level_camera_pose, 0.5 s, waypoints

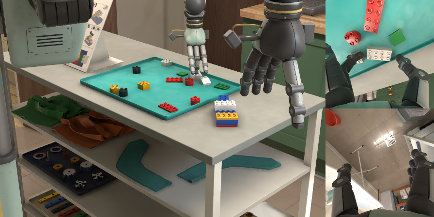R 189 357 838, 0 100 0, -29 0 96, 126, tips 0 -75 145, 23 74 147, 0 74 147, -23 74 147. L 108 651 1869, 0 100 -4, -14 4 99, 72, tips 0 46 145, 23 -101 131, 0 -44 147, -23 -103 129. Base. Camera 702, 0 40 92, 100 1 0
R547589460500600500471500596126t500500500i500500500m500500500r500500500 L527663717500600496486504599072t500500500i500500500m500500500r500500500 B500500500

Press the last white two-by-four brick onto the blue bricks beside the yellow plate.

L527665717500600496486504599073i500498498
